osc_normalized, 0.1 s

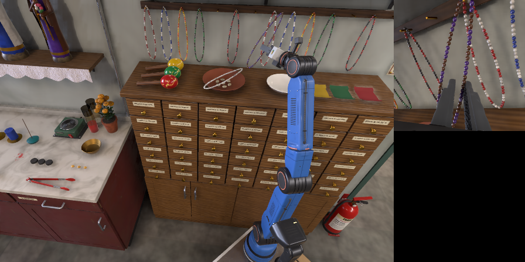R 715 -286 1562, 92 -35 -15, -38 -79 -48, 15. Camera 54 654 2055, 57 -45 -69, -62 -79 0

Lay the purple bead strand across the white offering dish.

[-0.052, -0.009, -0.026, 0.104, 0.003, -0.055, 1.00]
